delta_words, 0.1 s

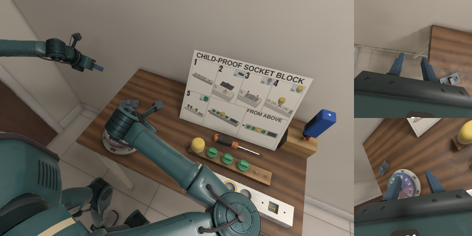R -106 529 344, 12 84 53, 74 28 -61, 60. L -385 567 695, 28 81 52, 88 0 -48, 42. Base. Camera 692, -1 82 57, 100 1 0

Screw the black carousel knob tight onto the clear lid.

done
